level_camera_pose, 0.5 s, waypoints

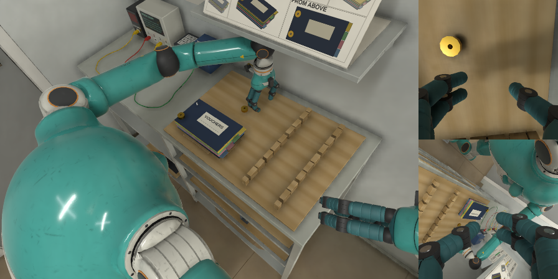R 128 423 147, -64 60 48, -74 -66 -16, 19, tips 0 -19 145, 12 18 146, -12 18 147. L 79 732 666, 1 100 0, 81 -1 58, 52, tips 0 35 146, 12 -34 147, -12 -34 147. Base. Camera 786, -13 81 58, 99 16 0
R532606287436560548426434484019t500500500i500500500m500500500 L520683416501600500581499558052t500500500i500500500m500500500 B500500500

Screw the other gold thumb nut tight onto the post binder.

R532606287436560548426434484020t500499500 L504682418502600500581499558052m500501500
